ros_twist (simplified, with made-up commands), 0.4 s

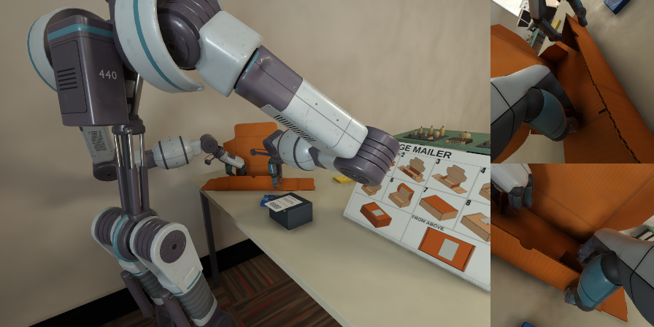R 574 -123 37, 0 1 -100, 95 31 1, 29, tips 21 37 150, 30 84 153, 6 89 152. L 595 106 23, 33 17 -93, -47 88 0, 0, tips 20 -46 152, 26 -63 152, 6 -63 154. Base. Camera -433 -581 481, 81 50 -29, 50 -86 -9

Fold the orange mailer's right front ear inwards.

right_twist: {linear: {x: -0.010, y: 0.022, z: 0.002}, angular: {x: 0.00, y: 0.00, z: 0.00}}
right_gripper: {position: 0.020}
right_thumb: {thumb_x: 0.001, thumb_y: -0.012, thumb_z: 0.008}
right_index: {index_x: 0.000, index_y: 0.001, index_z: 0.004}
right_middle: {middle_x: 0.000, middle_y: -0.011, middle_z: 0.004}
left_twist: {linear: {x: 0.000, y: 0.000, z: 0.000}, angular: {x: 0.00, y: 0.00, z: 0.00}}
left_gripper: {position: 0.001}
left_thumb: {thumb_x: 0.000, thumb_y: 0.000, thumb_z: 0.000}
left_index: {index_x: 0.000, index_y: 0.000, index_z: 0.000}
left_middle: {middle_x: 0.000, middle_y: 0.000, middle_z: 0.000}
cmd_vel: {linear: {x: 0.000, y: 0.000}, angular: {z: 0.000}}
